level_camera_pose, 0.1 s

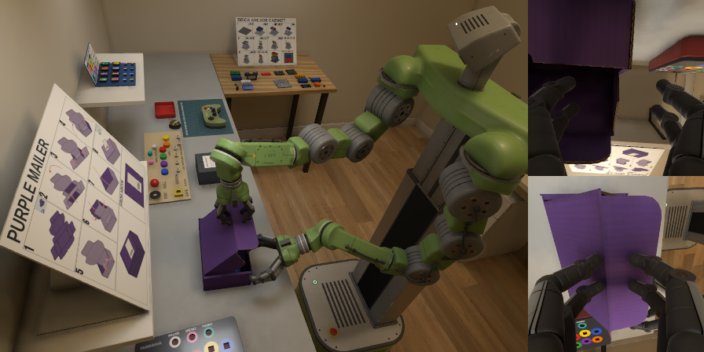R -3 795 664, 12 99 3, 97 -13 20, 30, tips 18 -23 147, 18 23 146, -18 23 146, -18 -23 146. L 54 874 554, -91 36 -22, 25 4 -97, 95, tips 18 55 147, 18 -56 147, -18 -56 146, -18 55 147. Base. Camera 1767, 7 68 73, 99 -11 0
R499699416512599503597487520030t500500500i500500500m500500500r500500500 L514719389409536478525504403095t500500500i500500500m500500500r500500500 B500500500

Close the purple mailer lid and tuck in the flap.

R499699416512599503597487520029r500499500 L518719385410538480521501402096m500500501
